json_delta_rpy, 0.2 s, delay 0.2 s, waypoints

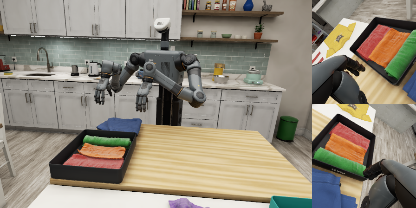R 439 -240 1046, -25 -2 -97, 96 8 -25, 96, tips 17 -10 123, 29 104 124, 6 105 125, -18 104 121. L 449 53 1051, -23 -1 -97, -97 -9 23, 96, tips 17 11 123, 29 -104 124, 6 -104 125, -18 -105 121. Base. Camera 1428 617 1388, -86 -42 -28, -45 89 3

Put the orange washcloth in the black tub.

{"right": {"position": {"x": -10.3, "y": -3.0, "z": 3.9}, "rotation": {"roll": 0.1, "pitch": 0.5, "yaw": -0.2}, "thumb": {"thumb_x": 0.0, "thumb_y": -2.7, "thumb_z": -0.6}, "index": {"index_x": -0.1, "index_y": 1.7, "index_z": -0.6}, "middle": {"middle_x": 0.0, "middle_y": 2.6, "middle_z": -1.0}, "ring": {"ring_x": 0.1, "ring_y": 2.7, "ring_z": 0.5}}, "left": {"position": {"x": -7.1, "y": 2.1, "z": 3.9}, "rotation": {"roll": 0.0, "pitch": 0.3, "yaw": -0.3}, "thumb": {"thumb_x": -0.5, "thumb_y": 1.8, "thumb_z": -0.7}, "index": {"index_x": -0.1, "index_y": -3.1, "index_z": -0.7}, "middle": {"middle_x": 0.0, "middle_y": -2.5, "middle_z": 0.0}, "ring": {"ring_x": 0.1, "ring_y": -2.6, "ring_z": 0.0}}}
